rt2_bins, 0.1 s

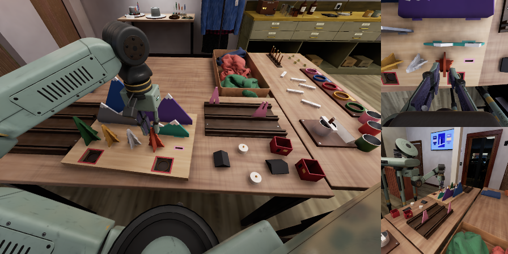R 563 -34 975, 0 0 -100, -51 -86 0, 22. Base. Camera 229 -31 1308, 63 -27 -73, -39 -92 0

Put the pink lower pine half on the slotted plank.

0 128 128 130 128 128 128 208 128 128 128
